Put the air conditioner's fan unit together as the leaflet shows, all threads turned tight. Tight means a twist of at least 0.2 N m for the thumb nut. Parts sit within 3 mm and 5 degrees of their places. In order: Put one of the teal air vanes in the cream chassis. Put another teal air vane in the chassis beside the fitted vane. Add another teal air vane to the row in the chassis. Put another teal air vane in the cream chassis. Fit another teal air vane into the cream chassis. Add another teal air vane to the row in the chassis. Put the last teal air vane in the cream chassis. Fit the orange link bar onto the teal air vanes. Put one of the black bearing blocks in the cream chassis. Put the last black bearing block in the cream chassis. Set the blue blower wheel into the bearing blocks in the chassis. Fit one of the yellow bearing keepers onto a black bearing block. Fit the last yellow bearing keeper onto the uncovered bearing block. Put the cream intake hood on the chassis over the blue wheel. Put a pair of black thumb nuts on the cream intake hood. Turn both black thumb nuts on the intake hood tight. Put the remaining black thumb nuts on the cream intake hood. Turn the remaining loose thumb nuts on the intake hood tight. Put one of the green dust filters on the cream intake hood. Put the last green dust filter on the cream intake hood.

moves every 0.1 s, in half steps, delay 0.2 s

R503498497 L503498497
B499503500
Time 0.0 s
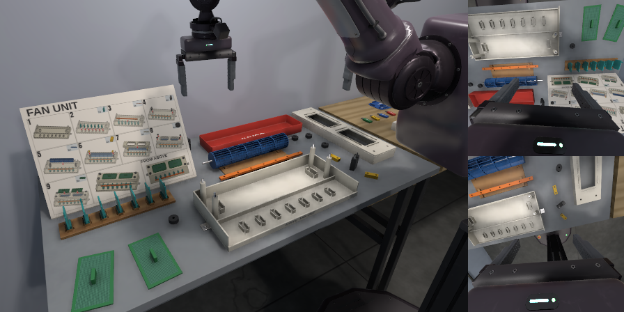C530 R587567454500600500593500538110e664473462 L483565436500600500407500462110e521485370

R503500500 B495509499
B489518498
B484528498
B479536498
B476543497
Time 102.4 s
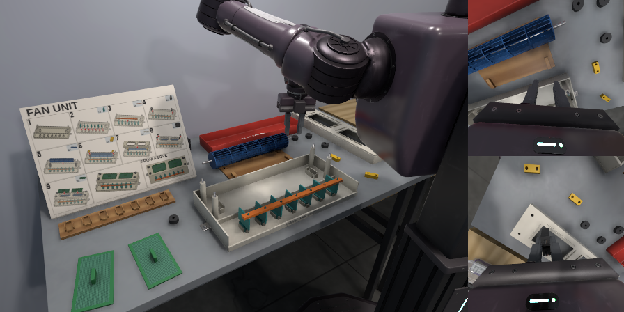C530 R614615496500600500403500523015e681520479 L546614479500600500598500518030e491519438

R420490437500466500500e420488509 L436506518500404500500
R419488438499464502500 L437506520500402500500
R416488439499464502500 L438506522500402503500
R416490439500464500500 L439506520500404503500
R419490438500464500500 L438506519500404500500e495500491
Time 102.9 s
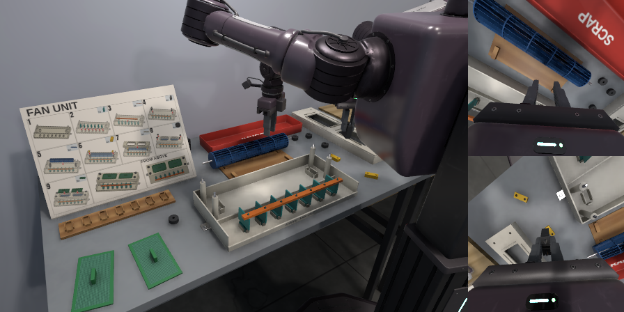C530 R591612479500600500401500489015e659514482 L528617485501600500543500590030e484524431

R421492438500464500500 L437506520500404500500e496494492
R428510443502468501500 L438504522502404501500e497510497
R438534452500474503500 L439506520500402500500e497516500
R463564472499484502500 L437508520500402500500
R489582491 L438508522499404502500
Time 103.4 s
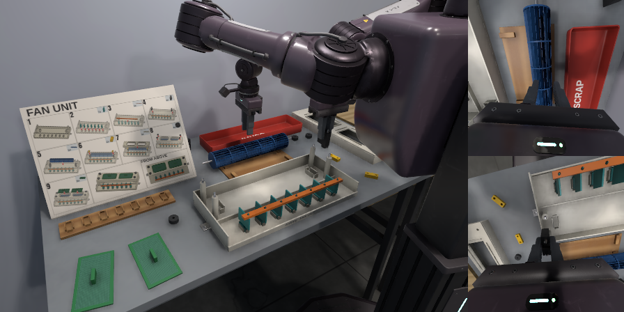C530 R568611463501600501410501456015e634513478 L510619491500600500454500589030e481526427

R501570498500498503500 L439506520499404502500
R504548498 L439506520500404503500
R504522498 L438504519502404501500e505512512
L436504518500402500500e510508519
L435506519500404500500
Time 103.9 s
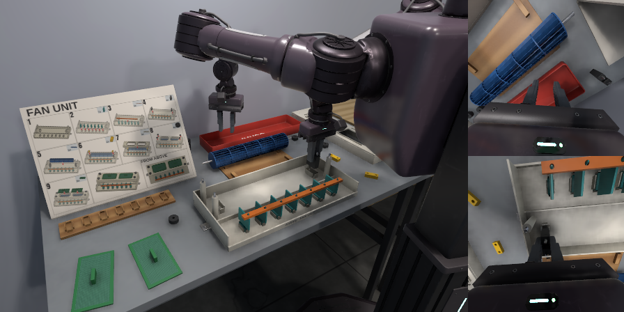C530 R563629459500600500414500449015e625524478 L492622498500600500401500515030e481531428

L432508519502412501500
L430508515502436501500
L430506510500464500500
L432504507500484500500
L435506503500494503500
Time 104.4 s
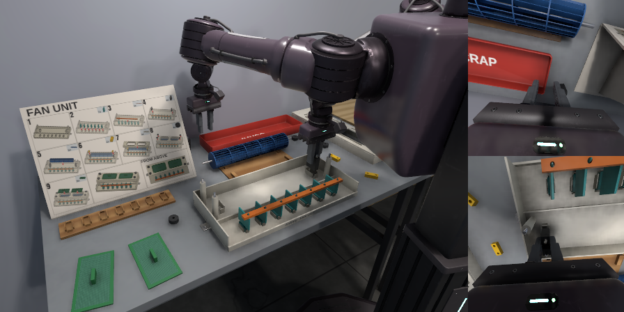C530 R562629459500600500414500449015e625524478 L472624503501600500422501438030e483535432

L446504502
L460502501
L477498499
hold
hold
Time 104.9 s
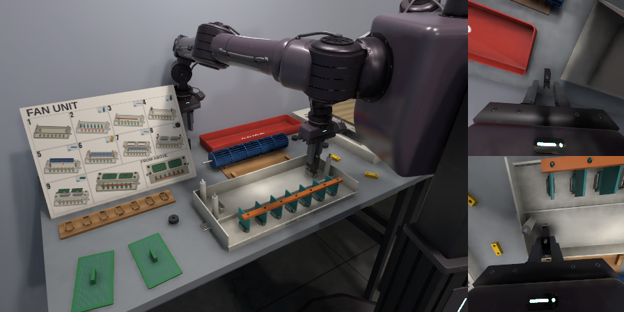C530 R562629459500600500414500450015e625524478 L455626505500600500427500432030e489538441

hold
hold
hold
L507498495
R504500498 L509496492
L509496492
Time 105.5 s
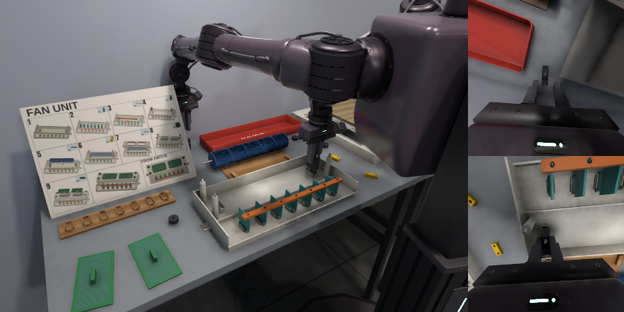C530 R563629459500600500414500450015e625524478 L454626505500600500427500432030e490539442

hold
hold
hold
R503502500
R503506497
R503510497
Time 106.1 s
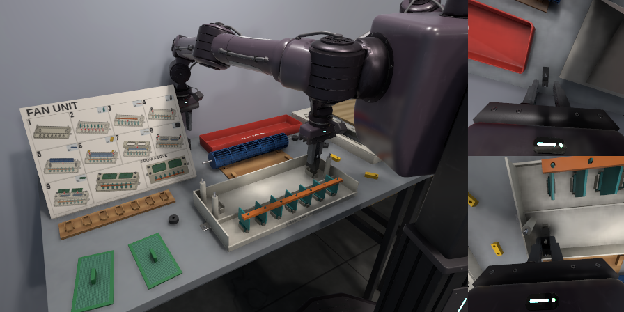C530 R563630459500600500414500449015e625524478 L455626505500600500427500432030e489538440

R503510500
R503510500
R501510498
R501508498
R503508497
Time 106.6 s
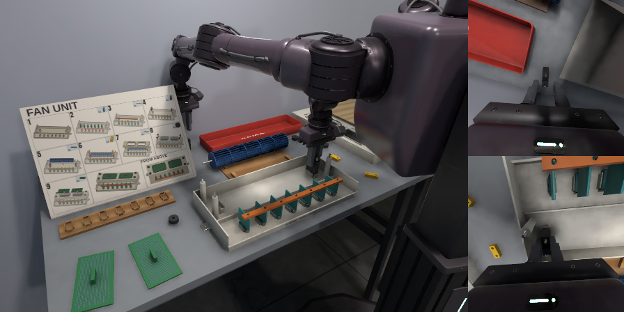C530 R563632459500600500414500450015e625526478 L455626505500600500427500432030e489538440

R503510497
R501510498
R503510500
R503508500500500500500
R501504498
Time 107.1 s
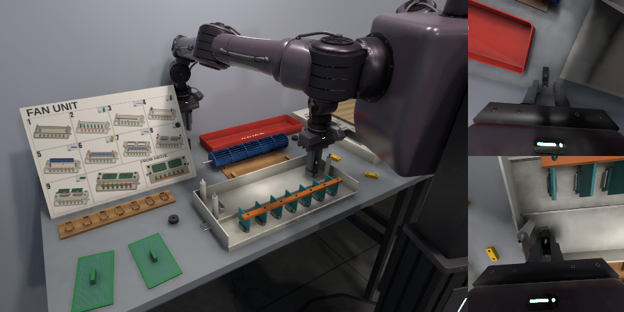C530 R563635459500600500414500449015e624528478 L455626505500600500427500432030e489538440

hold
hold
R501498498
hold
hold
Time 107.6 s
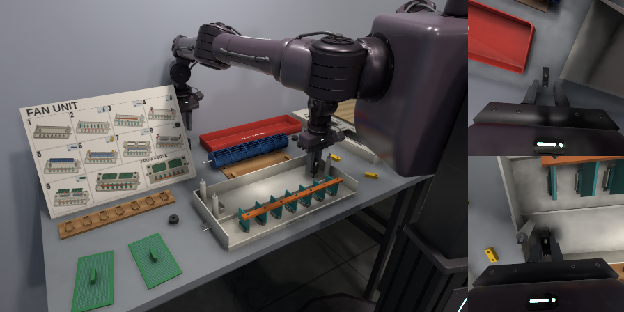C530 R563636459500600500414500449015e624528478 L455626505500600500427500432030e489538440

hold
R504502498500500500510 L505512497500498500500
R504504498500500500509 L505528497500494500500
L505538497
L504540495
